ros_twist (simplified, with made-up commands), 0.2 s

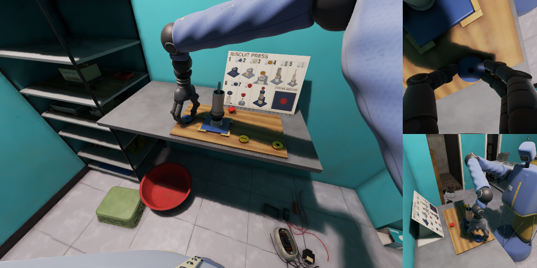R 667 322 34, 0 -1 -100, -89 45 0, 49, tips 0 -35 176, 15 36 178, -15 36 178. Base. Camera 133 30 471, 68 27 -68, 37 -93 0

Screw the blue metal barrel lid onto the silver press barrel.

twist: {linear: {x: 0.000, y: -0.001, z: 0.010}, angular: {x: 0.00, y: 0.00, z: 0.00}}
gripper: {position: 0.033}
thumb: {thumb_x: 0.000, thumb_y: -0.008, thumb_z: 0.005}
index: {index_x: 0.000, index_y: 0.008, index_z: 0.001}
middle: {middle_x: 0.000, middle_y: 0.008, middle_z: 0.005}
cmd_vel: {linear: {x: 0.000, y: 0.000}, angular: {z: 0.00}}
